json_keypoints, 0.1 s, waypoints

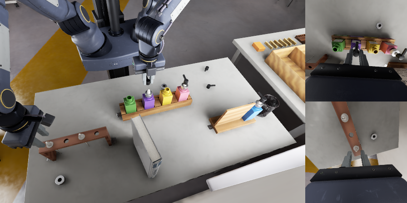R 506 -427 167, 0 0 -100, 92 -39 0, 28. L 428 -13 183, -1 0 -100, 17 98 0, 18. Base. Camera 826 -215 693, -48 28 -83, 44 90 5
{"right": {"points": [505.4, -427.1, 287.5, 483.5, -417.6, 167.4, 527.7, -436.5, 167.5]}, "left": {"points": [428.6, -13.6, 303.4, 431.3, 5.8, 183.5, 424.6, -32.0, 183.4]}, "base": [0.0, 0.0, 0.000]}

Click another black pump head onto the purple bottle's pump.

{"right": {"points": [506.1, -427.3, 287.5, 484.2, -418.4, 167.4, 528.6, -436.9, 167.6]}, "left": {"points": [437.3, -17.5, 298.4, 439.1, -4.5, 178.4, 434.8, -30.4, 178.5]}, "base": [0.0, 0.1, 0.000]}
